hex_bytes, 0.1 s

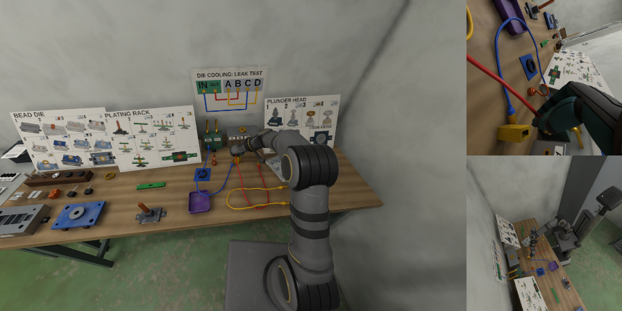R 12 572 529, -9 90 43, -100 -7 -5, 0, tips 12 30 105, 14 47 106, 6 37 57. Base. Head 3 47. Camera 661, 0 74 68, 100 0 0

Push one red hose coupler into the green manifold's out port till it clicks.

7878AC8727C680C7FCFFF8008008008017F37FA800800800800800800800800
